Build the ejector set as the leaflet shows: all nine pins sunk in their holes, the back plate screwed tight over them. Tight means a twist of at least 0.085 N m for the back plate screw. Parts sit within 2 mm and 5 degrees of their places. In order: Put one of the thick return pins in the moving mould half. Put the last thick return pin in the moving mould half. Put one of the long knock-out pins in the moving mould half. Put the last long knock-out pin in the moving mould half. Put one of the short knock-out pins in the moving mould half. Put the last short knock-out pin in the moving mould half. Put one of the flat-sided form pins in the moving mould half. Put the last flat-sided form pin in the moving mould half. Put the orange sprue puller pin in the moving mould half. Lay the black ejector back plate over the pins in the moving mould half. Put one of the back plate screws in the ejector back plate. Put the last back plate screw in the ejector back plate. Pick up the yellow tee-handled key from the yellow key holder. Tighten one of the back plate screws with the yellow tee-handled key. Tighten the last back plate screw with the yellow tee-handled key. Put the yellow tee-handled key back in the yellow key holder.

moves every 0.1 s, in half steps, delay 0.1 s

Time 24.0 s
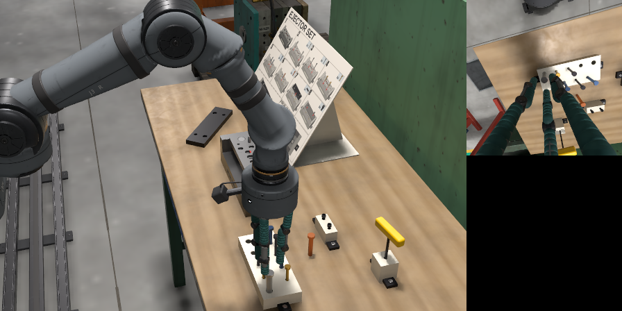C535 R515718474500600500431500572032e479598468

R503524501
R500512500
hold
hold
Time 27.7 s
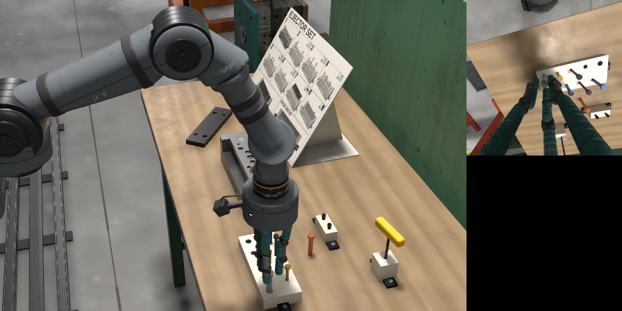C535 R516724474501600500431500572023e481603468

hold
hold
hold
hold
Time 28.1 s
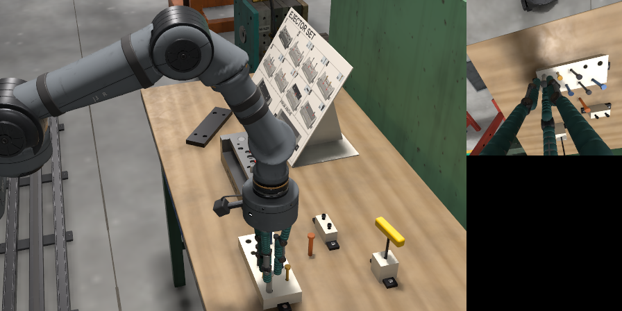C535 R516724474501600500431500572017e481603468

R500500500500500500494
hold
hold
R500478500
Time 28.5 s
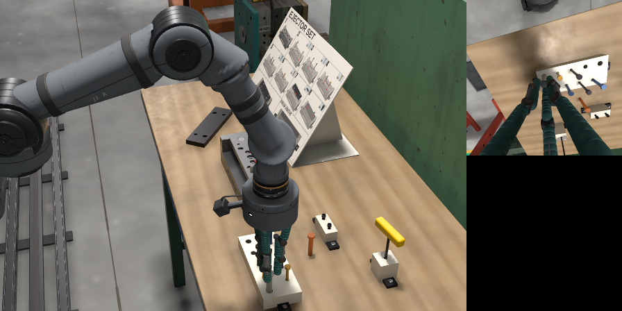C535 R516724474501600500431500572017e481603468

R500452500
R500424500500502500500
R501406502500506500500
R501400511500512500500
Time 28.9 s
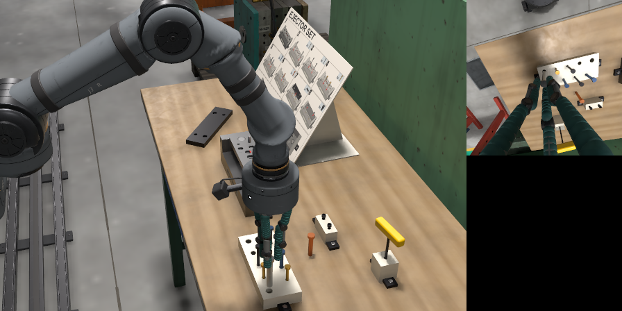C535 R516711474501600500432501573017e477595468

R499408527501520502500
R497440561501522502500
R498472591498522501500
R498494605498522501500
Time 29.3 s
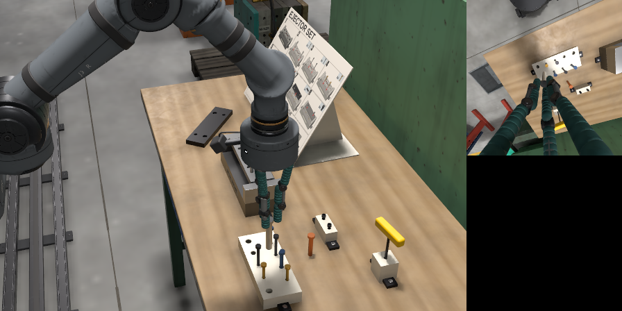C535 R515695483501600501443500582017e470584471

R498500609500524500500
R496500605500524500500
R497498603500522500500
R498500605502522499500
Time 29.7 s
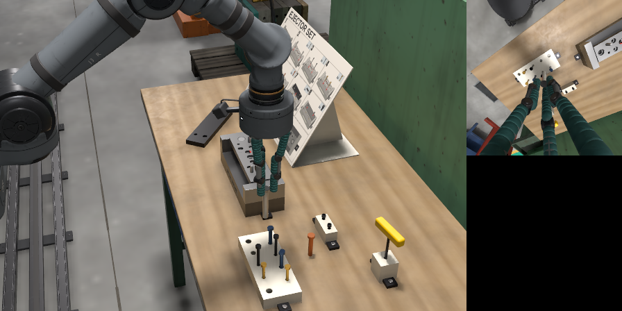C535 R514694507500600500458500591017e470586487

R498502605502522499500
R498500605501522497500
R497500603501524497500
R497500603502522499500
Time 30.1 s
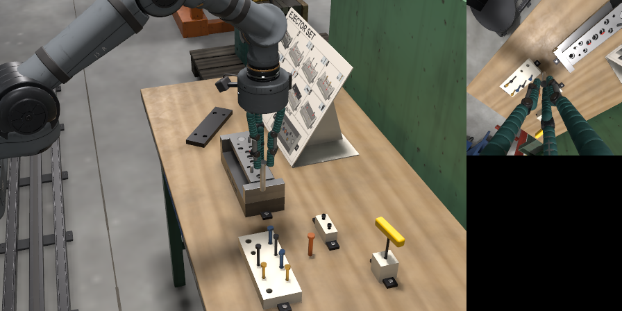C535 R514695530501600500475500597017e469592502

R497502598500520500500
R498510582499518498500
R499520564501516497500
R501526535502510499500
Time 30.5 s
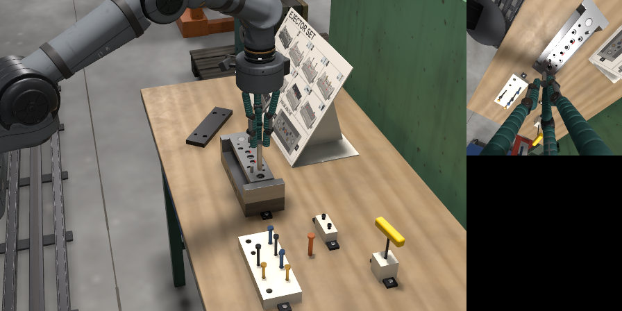C535 R513696550500600500490500599017e467601516

R501528513502504499500
R503518501
R500508500
hold
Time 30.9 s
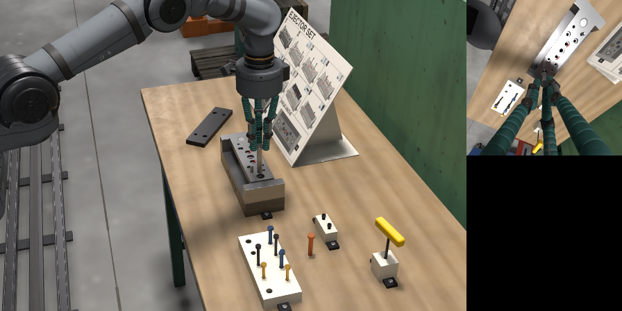C535 R513701552501600501493499600017e468606520

hold
hold
hold
R501510497
R503520497
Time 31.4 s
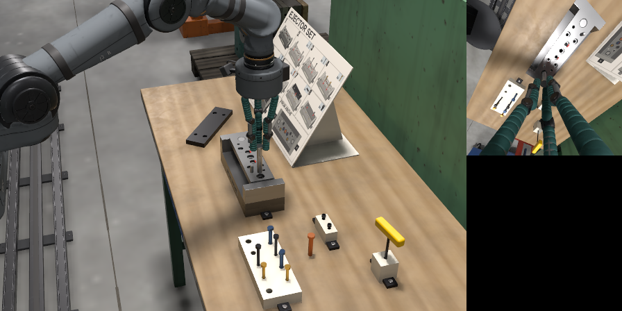C535 R513701553501600501493499600017e468606520

R503526497
R502526499
R500534500
R500542500
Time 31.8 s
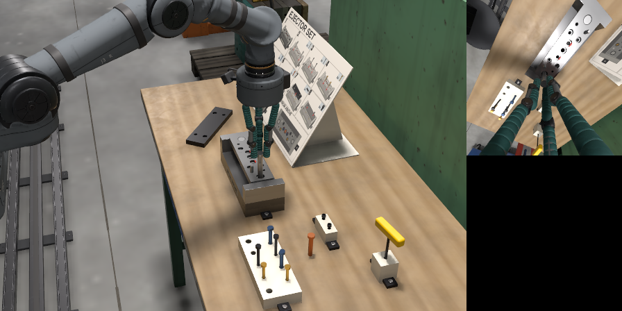C535 R513706552501600501493500600017e469609520

R500548500
R500548500
R500538500
R500524500
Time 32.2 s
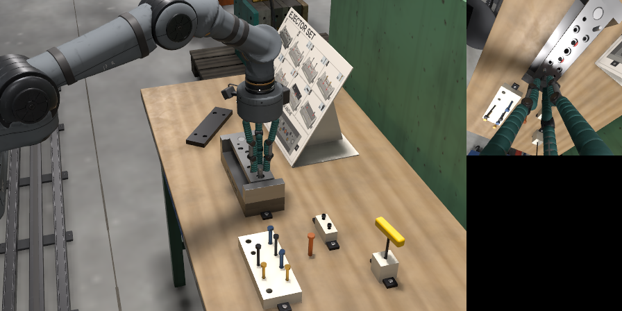C535 R513716552501600500493500600017e470616521

R500512500
hold
hold
hold
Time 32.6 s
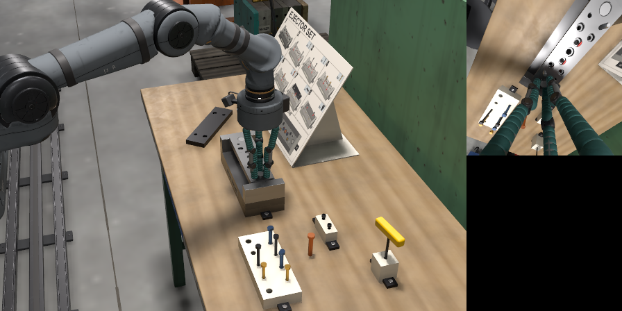C535 R513720552501600501493499600017e470619522

R500500500500500500510
R500500500500500500507
hold
hold
R500488500
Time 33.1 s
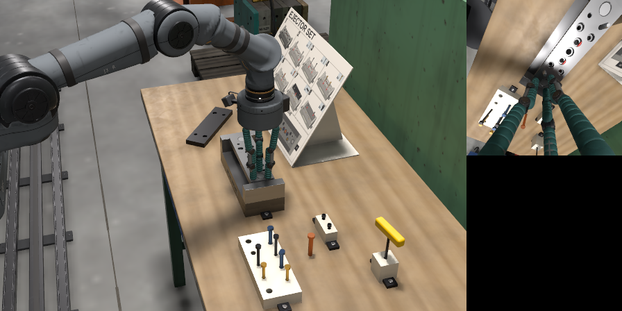C535 R513720552501600501493499600024e470619521

R500470500
R499456498
R500448500
R500454500
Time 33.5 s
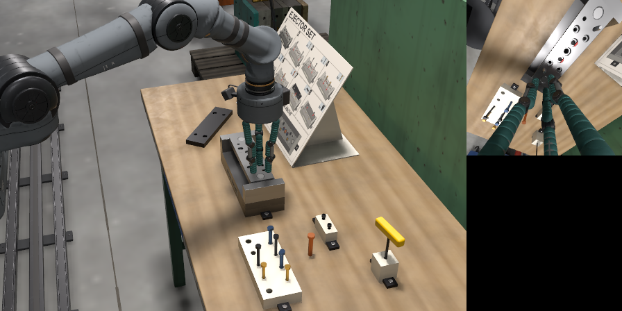C535 R513716552501600501493499600024e470614521

R500466500
R498482501
hold
R500500500
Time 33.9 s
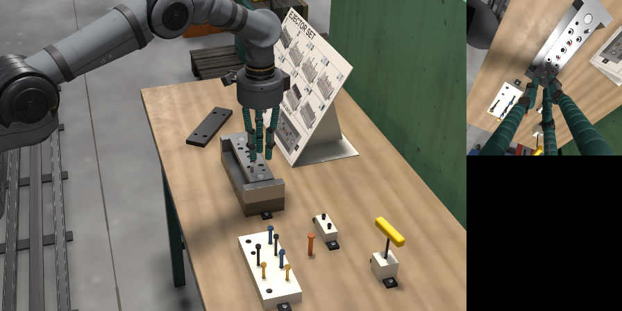C535 R513707552501600501493499600024e469609520

hold
hold
B500504500
B500516500
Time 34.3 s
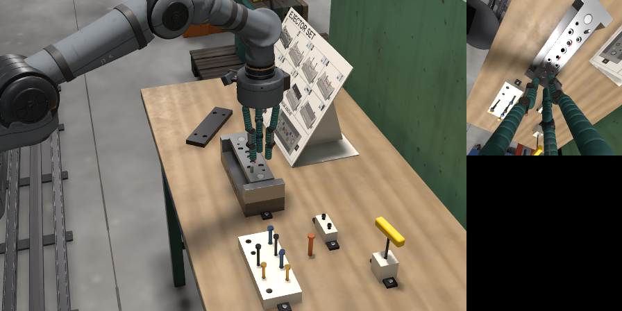C535 R513707552501600501493499600024e469609520

R499500503 B500532500
B500545500
B500550500
B500546500
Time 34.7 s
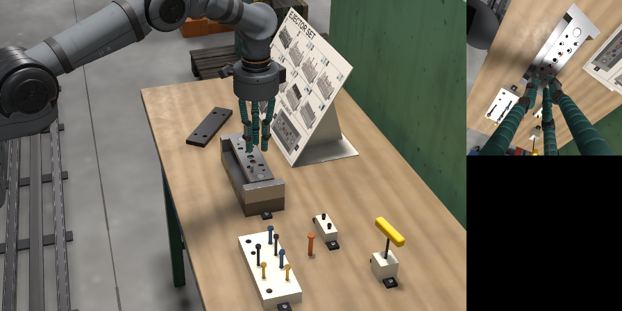C535 R510706563501600501493499600024e466609532

B500535500
B500518500
hold
hold
